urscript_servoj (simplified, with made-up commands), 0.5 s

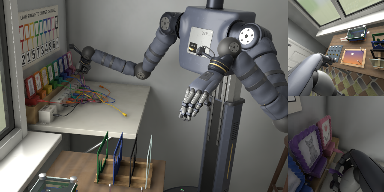R joints 3 31 45 84 -18 -81 97, 319 -766 93, 35 -34 -88, -69 -72 0, 1, tips 18 35 107, 19 56 108, 6 45 63, -10 43 56, -22 42 51. L joints 17 45 2 139 45 -107 33, 423 292 260, 0 0 -100, -100 0 0, 96, tips 15 12 123, 21 -106 124, 4 -106 125, -13 -107 122, -28 -104 102. Torso joints 754. Base. Camera 1150 934 646, -59 -74 -34, -79 61 5
right: servoj([0.0553, 0.5349, 0.7783, 1.4688, -0.3120, -1.4211, 1.6929])
right: rq_move(252)
right: set_thumb([0.018, 0.035, 0.107])
right: set_index([0.019, 0.056, 0.108])
right: set_middle([0.006, 0.045, 0.063])
right: set_ring([-0.010, 0.043, 0.056])
right: set_little([-0.022, 0.042, 0.051])
left: servoj([0.2967, 0.7799, 0.0320, 2.4292, 0.7798, -1.8711, 0.5729])
left: rq_move(0)
left: set_thumb([0.015, 0.012, 0.123])
left: set_index([0.021, -0.106, 0.124])
left: set_middle([0.004, -0.106, 0.125])
left: set_ring([-0.013, -0.107, 0.122])
left: set_little([-0.028, -0.104, 0.102])
set_torso([0.754])
set_base([0.000, 0.000, 0.0000])

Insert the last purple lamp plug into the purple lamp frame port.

right: servoj([0.0782, 0.5489, 0.7672, 1.4313, -0.3158, -1.4076, 1.6965])
right: rq_move(255)
right: set_thumb([0.018, 0.041, 0.104])
right: set_index([0.020, 0.050, 0.105])
right: set_little([-0.021, 0.042, 0.051])
left: servoj([0.2993, 0.7793, 0.0285, 2.4280, 0.7784, -1.8717, 0.5735])
set_base([0.000, 0.000, -0.0002])
